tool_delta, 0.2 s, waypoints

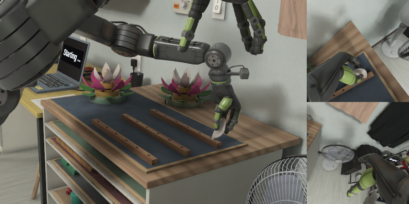R 112 107 679, 0 100 -1, 99 0 17, 96, tips 15 -12 123, 21 106 124, 4 106 125, -13 107 122, -28 104 102. L 223 435 1168, -31 92 -22, -77 -38 -52, 20, tips 15 -29 124, 24 -65 125, 6 -64 125, -10 -40 66, -21 -39 60. Base. Camera 493, 1 29 96, 100 -4 0

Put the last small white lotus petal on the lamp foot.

R500500500 L500500501500500500501t500501500i500500500m500500500r500500500l500500499 B500500500
